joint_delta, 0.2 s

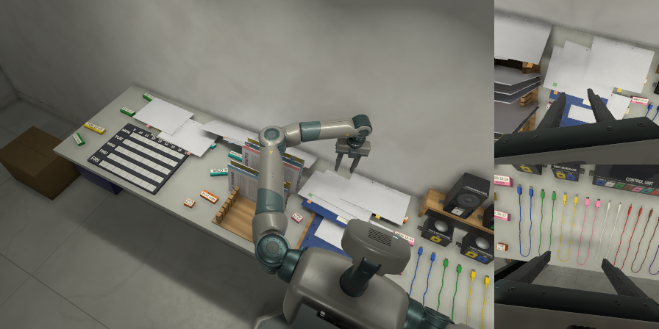R joints 28 113 -26 116 110 -85 14, 359 -588 264, 0 0 -100, 0 -100 0, 128. L joints 98 30 -85 90 -83 99 -99, 645 149 246, 0 1 -100, 33 -94 -1, 54. Torso joints 658. Base. Camera -371 110 1387, 57 29 -77, 47 -88 2

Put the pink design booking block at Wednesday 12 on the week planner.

L483444489501489476674500 B500500500
